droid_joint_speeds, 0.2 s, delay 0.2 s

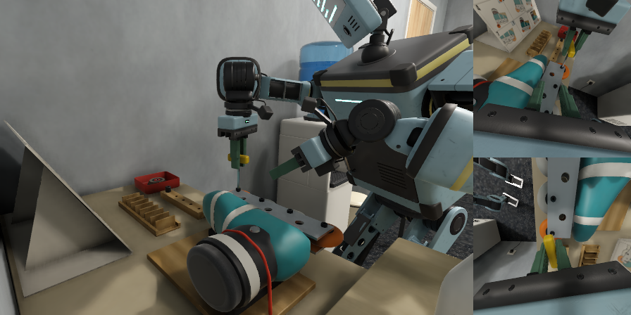R joints 124 8 -89 77 -84 94 -57, 530 9 170, -1 -1 -100, 80 60 -1, 15. L joints 79 60 -49 129 -104 52 4, 485 143 184, 44 -69 -58, -84 -54 1, 30. Torso joints 394. Base. Camera 770 632 357, -34 -91 -25, -94 35 1

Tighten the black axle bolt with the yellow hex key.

[0.06, 0.00, -0.08, 0.01, 0.06, -0.05, 2.14, 1.00, 0.01, 0.00, 0.00, 0.00, 0.00, 0.01, 0.01, 0.73, -0.003, 0.000, 0.000, 0.00]
